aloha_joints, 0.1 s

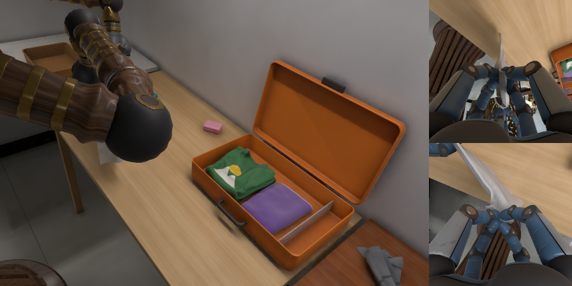R joints 38 68 -99 123 59 -79 -160, 551 18 291, 16 27 -95, -39 -87 -31, 3, tips 0 -13 175, 13 -1 175, -6 9 174, -9 -4 172. L joints 49 70 -95 91 95 -81 -130, 657 173 258, -22 -36 -91, 96 10 -27, 6, tips 0 13 174, 12 -2 173, 2 -12 174, -10 3 173. Torso joints 495. Base. Camera 248 -861 850, 52 59 -61, 79 -61 8
[0.847, 1.230, -1.650, 1.586, 1.651, -1.416, -2.272, 0.03, 0.000, 0.013, 0.174, 0.012, -0.002, 0.173, 0.002, -0.012, 0.174, -0.010, 0.003, 0.173, 0.670, 1.193, -1.721, 2.151, 1.028, -1.374, -2.787, 0.01, 0.000, -0.013, 0.175, 0.013, -0.001, 0.175, -0.006, 0.009, 0.174, -0.009, -0.004, 0.172, 0.495, 0.000, 0.000, 0.000]

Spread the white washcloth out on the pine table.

[0.848, 1.255, -1.660, 1.640, 1.586, -1.393, -2.218, 0.00, 0.000, 0.000, 0.166, -0.009, 0.000, 0.160, 0.000, 0.010, 0.159, 0.009, 0.000, 0.160, 0.648, 1.202, -1.752, 2.159, 0.970, -1.398, -2.761, 0.00, 0.000, 0.001, 0.165, -0.010, 0.000, 0.159, 0.000, -0.013, 0.158, 0.008, 0.000, 0.160, 0.495, 0.000, 0.000, 0.000]
